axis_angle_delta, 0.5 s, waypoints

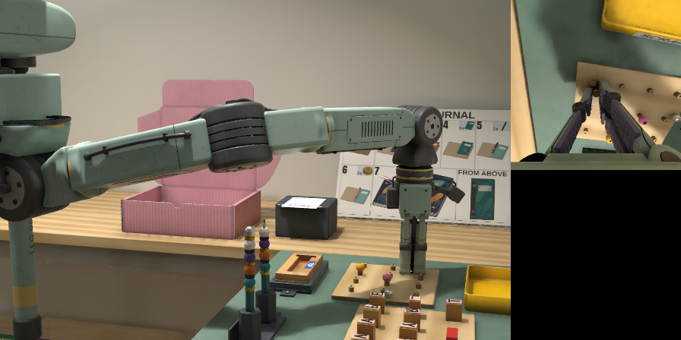R 813 269 26, 0 0 -100, 14 -99 0, 11. Camera 898 -979 369, -28 95 -14, 96 29 0

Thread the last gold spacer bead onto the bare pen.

position: -0.9 -1.4 4.3; rotation: 0.02 -0.02 1.00 2.0; gripper: 0.8
